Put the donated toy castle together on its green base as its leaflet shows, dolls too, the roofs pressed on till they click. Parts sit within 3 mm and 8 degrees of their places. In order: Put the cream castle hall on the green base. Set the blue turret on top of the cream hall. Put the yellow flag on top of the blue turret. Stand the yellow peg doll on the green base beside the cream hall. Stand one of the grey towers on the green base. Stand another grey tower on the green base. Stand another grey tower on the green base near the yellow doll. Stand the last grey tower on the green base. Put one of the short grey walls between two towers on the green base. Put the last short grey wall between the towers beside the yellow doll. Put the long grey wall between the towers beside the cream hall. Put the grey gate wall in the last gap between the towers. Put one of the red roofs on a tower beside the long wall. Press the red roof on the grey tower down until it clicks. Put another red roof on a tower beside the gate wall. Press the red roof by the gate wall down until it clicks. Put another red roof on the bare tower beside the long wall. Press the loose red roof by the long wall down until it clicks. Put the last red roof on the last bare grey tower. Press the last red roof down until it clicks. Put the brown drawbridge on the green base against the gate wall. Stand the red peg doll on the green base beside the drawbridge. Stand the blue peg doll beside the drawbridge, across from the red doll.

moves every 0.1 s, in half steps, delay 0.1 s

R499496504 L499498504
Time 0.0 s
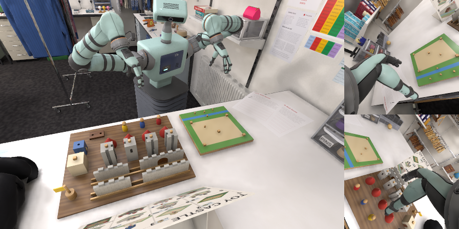C540 R466582398500600500563500423081t513490603i518589604m503590605e397583437 L560589445500600500436500577080t513510603i518411604m503410605e593557521

R499492504 L499492504e496492501
R499480506e497484504 L499480506e490472511
R499466508498500500500e495466507 L499466506498500500500e485452516
R497454508e494450511 L499454508e483442516
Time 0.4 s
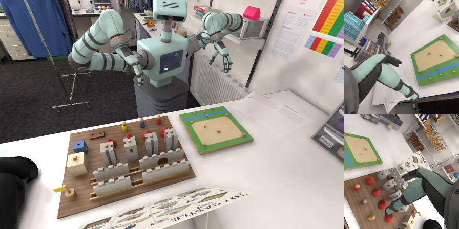C540 R466579398500600500564500423081t513490603i518589604m503590605e397581438 L560587445500600500436500577080t513510603i518411604m503410605e592554522

R497446508e494440513 L499446508e482440513
R499444506e496436514 L499444504e482442511
R502448502e496438514 L502448502e483446508
R502454500e496444514 L502456500e487454506
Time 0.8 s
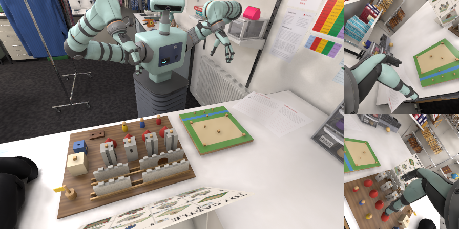C540 R466568399500600500564500423081t513490603i518589604m503590605e396569440 L559575446500600500436500577080t513510603i518411604m503410605e588540526

R502462500e494452511 L504462501e491460505
R502462502e495452509 L502462502e491460505
R501458504e494450511 L499460504e491458505
R499456504e496448512 L499458504e491458503
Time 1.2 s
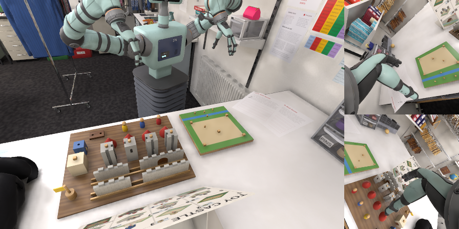C540 R466559398500600500564500423081t513490603i518589604m503590605e395557443 L560566446500600500436500577080t513510603i518411604m503410605e586530527

R499456504e497446510 L501458504e491458503
R501458504e497446510 L502458502e491456503
R502460502e497446510 L502460502e492456501
R502462502e497450508 L502464502e494458501
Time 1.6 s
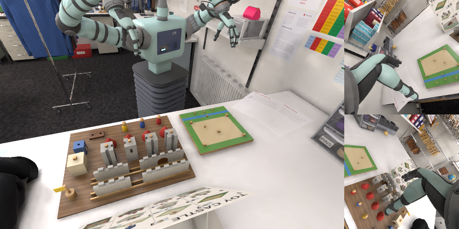C540 R466550398500600500564500423081t513490603i518589604m503590605e395545445 L560557446500600500436500577080t513510603i518411604m503410605e584520529

R502472502e495458505 L502474502500500500500e496462499
R502486502500500500500 L502486502e498478500
hold
hold
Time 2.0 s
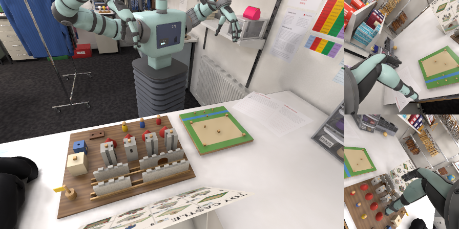C540 R466546398500600500563500423081t513490603i518589604m503590605e394536447 L560553446500600500436500577080t513510603i518411604m503410605e583512529

hold
hold
hold
B502498506
